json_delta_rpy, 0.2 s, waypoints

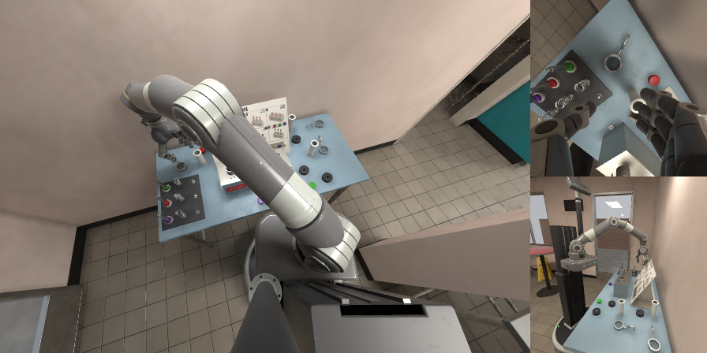R 481 545 177, 1 -1 -100, 90 -43 1, 71, tips 0 -51 176, 30 44 178, 0 44 178, -30 44 178. Base. Head 0 63. Camera 3 156 844, 45 0 -89, -1 -100 0

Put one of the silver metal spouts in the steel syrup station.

{"arm": {"position": {"x": 4.3, "y": 26.2, "z": -25.3}, "rotation": {"roll": 0.0, "pitch": -0.5, "yaw": -16.5}, "grip": 0.44, "thumb": {"thumb_x": 0.0, "thumb_y": 2.0, "thumb_z": 0.0}, "index": {"index_x": 0.0, "index_y": 2.0, "index_z": 0.0}, "middle": {"middle_x": 0.0, "middle_y": 2.0, "middle_z": 0.0}, "ring": {"ring_x": 0.0, "ring_y": 2.0, "ring_z": 0.0}}, "base": {"forward": 0.1, "left": 0.0, "turn_left": 0.0}}
